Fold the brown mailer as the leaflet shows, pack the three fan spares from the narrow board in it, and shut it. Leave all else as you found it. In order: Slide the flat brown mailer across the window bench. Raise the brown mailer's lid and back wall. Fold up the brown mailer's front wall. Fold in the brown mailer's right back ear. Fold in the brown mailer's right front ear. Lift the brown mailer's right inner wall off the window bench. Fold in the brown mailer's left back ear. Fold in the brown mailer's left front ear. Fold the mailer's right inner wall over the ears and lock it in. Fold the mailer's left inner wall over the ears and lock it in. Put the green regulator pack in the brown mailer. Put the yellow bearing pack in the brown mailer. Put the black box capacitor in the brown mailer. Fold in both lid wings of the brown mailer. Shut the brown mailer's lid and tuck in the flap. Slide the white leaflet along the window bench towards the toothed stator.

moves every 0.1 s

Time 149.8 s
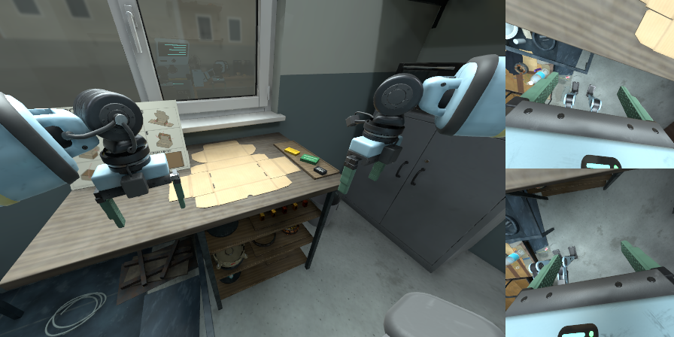C532 R566567339500600500589500545110e623512288 L442571318500600500590500544110e402528253 E473532

hold
E510505
E535517
E566531
E589541
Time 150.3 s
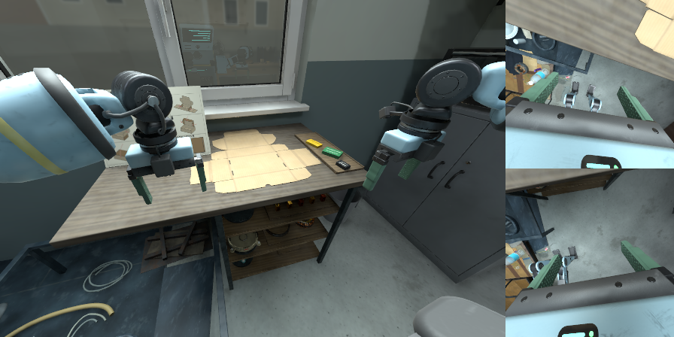C537 R583566327500600500596500530110e631510267 L458569326500600500596500529110e407526270 E483537

E591542
E570533
hold
hold
hold
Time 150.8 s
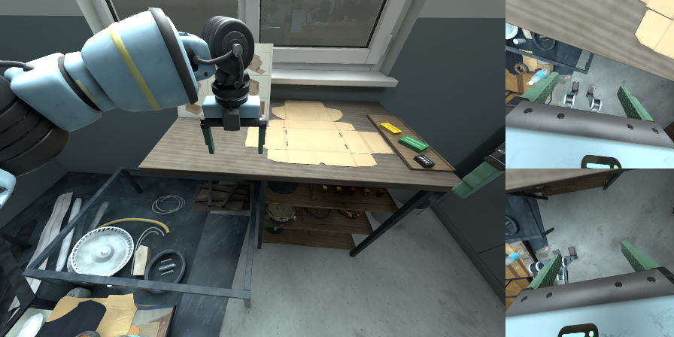C544 R607563300500600500600500501110e636508228 L487567335500600500600500500110e422524295 E500545

hold
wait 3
B501499500
B502495498
B505489497
B508483495
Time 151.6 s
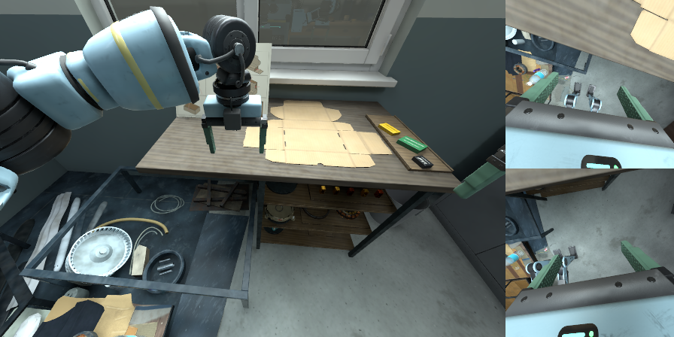C544 R608563300500600500600500500110e635508228 L487567335500600500600500500110e421524295 E500545

B511478494
B513474492
B514471491
B516467490
B517465490
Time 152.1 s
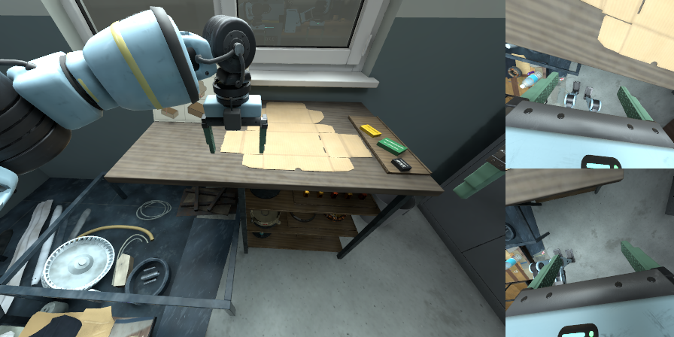C545 R608563300500600500600500501110e634508228 L487567335500600500600500500110e420524295 E500545

B517464489
B517464489
B517464489
B517466490
B516468491
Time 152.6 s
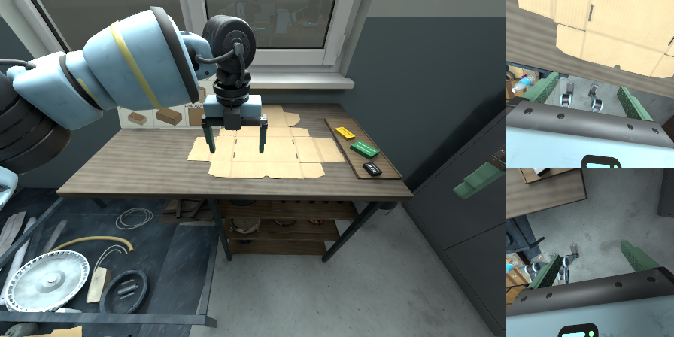C545 R607563300500600500600500501110e634508228 L487567335500600500600500500110e420523294 E500545

B514472492
B511476492
B509480494
B507485496
B505491497
